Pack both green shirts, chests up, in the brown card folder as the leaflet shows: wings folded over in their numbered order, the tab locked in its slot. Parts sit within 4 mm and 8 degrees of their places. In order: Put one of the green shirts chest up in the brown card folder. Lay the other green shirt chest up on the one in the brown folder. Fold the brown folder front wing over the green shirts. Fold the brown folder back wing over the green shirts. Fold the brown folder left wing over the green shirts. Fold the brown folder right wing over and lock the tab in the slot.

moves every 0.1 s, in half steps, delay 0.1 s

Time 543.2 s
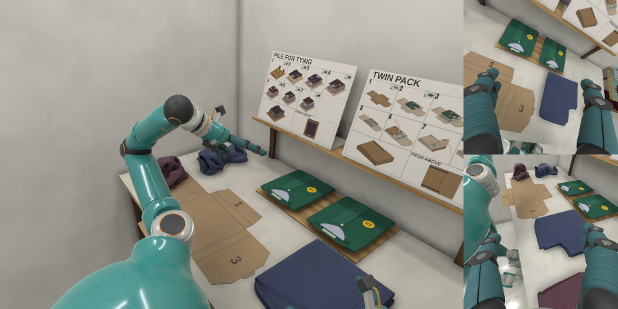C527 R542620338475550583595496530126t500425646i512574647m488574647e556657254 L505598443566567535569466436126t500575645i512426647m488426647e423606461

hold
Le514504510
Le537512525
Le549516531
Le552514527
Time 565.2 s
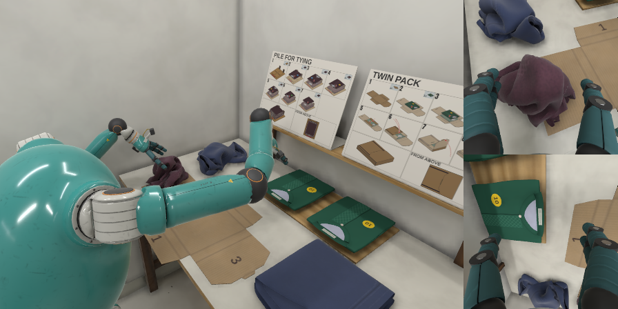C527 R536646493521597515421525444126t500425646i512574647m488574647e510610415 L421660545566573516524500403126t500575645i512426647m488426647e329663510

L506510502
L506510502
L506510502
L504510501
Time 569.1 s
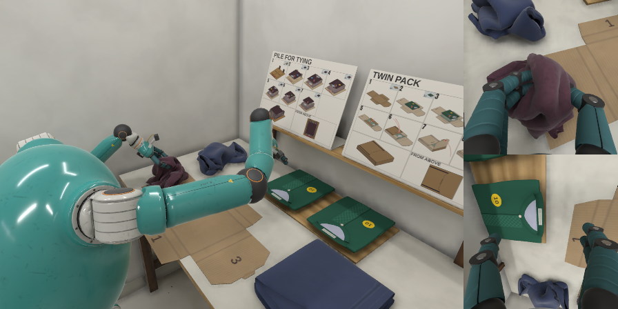C527 R536646493521597515421525444126t500425646i512574647m488574647e510610415 L425667546566573516524500403027t500526645i512482646m488482646e331666508

Lt500493498i500506498m500507498
Lt500486496i500511497m500512497
Lt500482494i500513495m500514495
Lt500486495i500511496m500512496
L500494500t500490497i500509497m500509497
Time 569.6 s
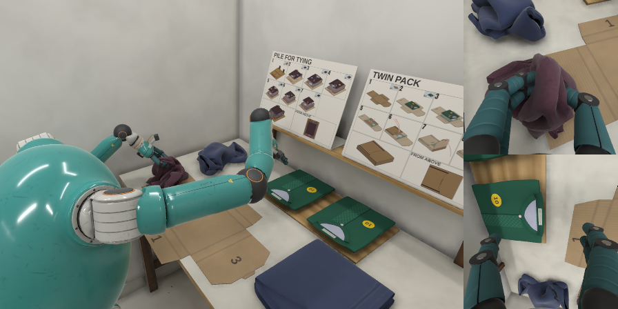C527 R536646493521597515421525444126t500425646i512574647m488574647e510610415 L425667546566573516524500403003t500513641i512493643m488493643e331666508

L500488500t500492498i500508498m500508498
L500482500
L500476500t500491497i500508498m500509497
L500470500t500490496i500509497m500510496
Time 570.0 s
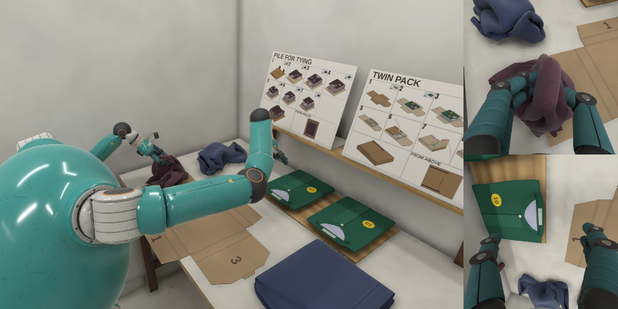C527 R536646493521597515421525444126t500425646i512574647m488574647e510610415 L425665546566573516524500403001t500512642i512494643m488494644e331665509

L501470498m500509497e511492513
L501482498t500491497i500508497m500508497
L500494500t500493498i500507498m500507498
L499498502t500494498i500506498m500506498
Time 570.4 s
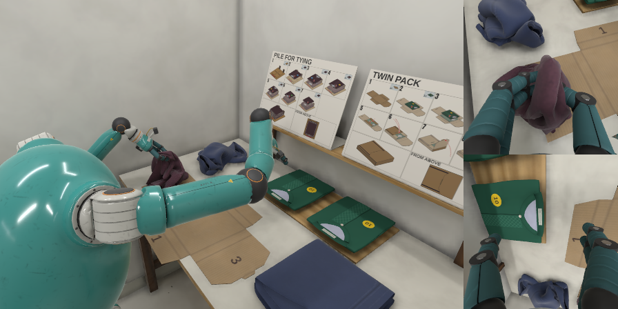C527 R536646493521597515421525444126t500425646i512574647m488574647e510610415 L425659545566573516524500403000t500512642i512495644m488495644e333663512

Lt500496499i500505499m500505499
Lt500498499i500503499m500503499
Lt500499500i500502500
Lm500501500
Lt500500501i500501500
Lt500501501i500501500m500500501
Lm500501500
hold
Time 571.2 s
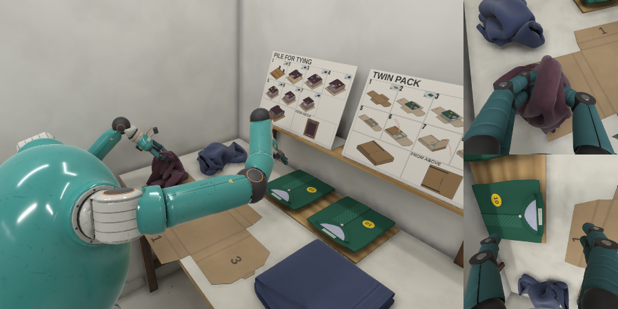C527 R536646493521597515421525444126t500425646i512574647m488574647e510610415 L425659546566573516524500403003t500514644i512495646m488494646e333663512

hold
L495504517i500500501m500501500
L491510533
L490516537
L490522535
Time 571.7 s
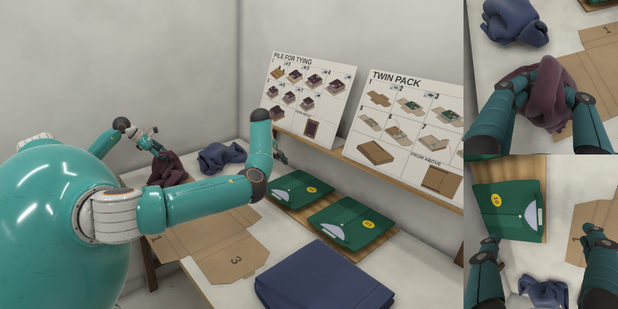C527 R536646493521597515421525444126t500425646i512574647m488574647e510610415 L424661550566573516524500403004t500515645i512494647m488494647e332663512

L492528529i500501499
L494532521
L497522510t500507501i500491501m500491501
Lt500519502i500475502m500475502
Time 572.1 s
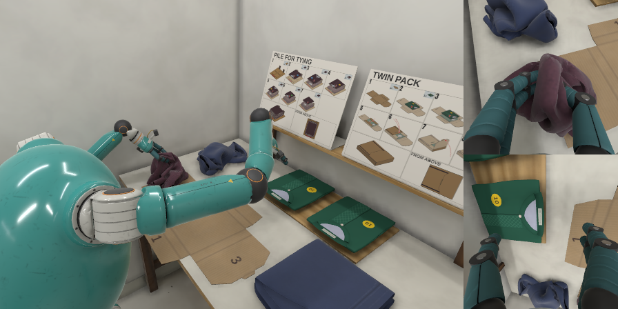C527 R536646493521597515421525444126t500425646i512574647m488574647e510610415 L422667556566573516524500403004t500515645i512494646m488494647e330663511

Lt500527500i500467500m500466500
Lt500523499i500474499m500474499
Lt500514499i500481498m500481498
Lm500491499
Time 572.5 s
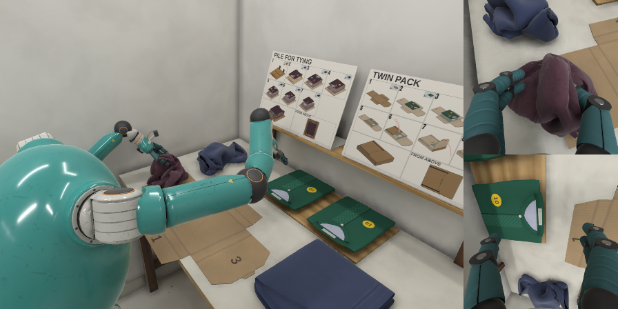C527 R536646493521597515421525444126t500425646i512574647m488574647e510610415 L422667556566573516524500403060t500541646i512464647m488464647e330663511

hold
Li500498500
hold
hold
Le515514492
